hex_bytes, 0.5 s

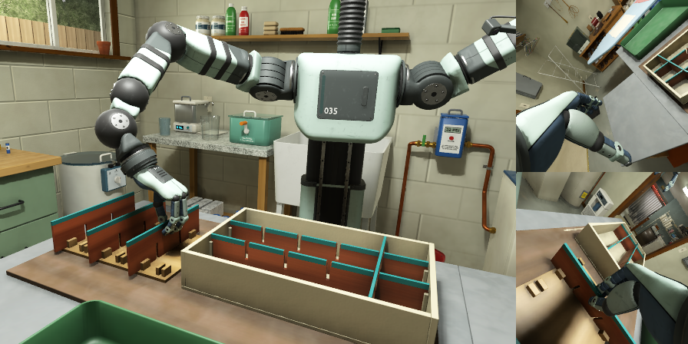R -152 270 622, 0 100 0, 96 0 -28, 2, tips 13 29 104, 18 43 106, 3 45 104, -11 40 102. L 457 21 564, 0 100 0, 16 0 99, 81, tips 13 10 103, 18 -89 104, 3 -89 105, -11 -90 102. Base. Camera 334, 1 25 97, 100 -3 0

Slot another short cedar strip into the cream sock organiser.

80680163C800800800FFF800800800800800800800800800800800800800800800800800800000800800800800800800800800800800800800800800800
